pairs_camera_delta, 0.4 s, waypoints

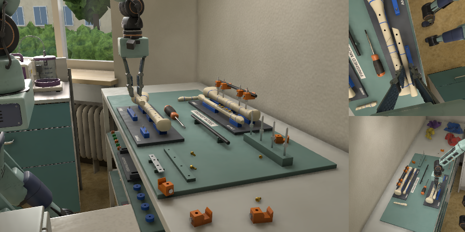R -138 -89 1113, 1 95 30, -95 10 -29, 15. Base. Camera 357, 0 -96 -29

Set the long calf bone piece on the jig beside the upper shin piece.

position x=-13 y=+28 z=-5 rotation rx=-0.4 ry=-0.1 rz=+0.3 grip=-8 | base forward=+0 left=+0 turn_left=+0.0
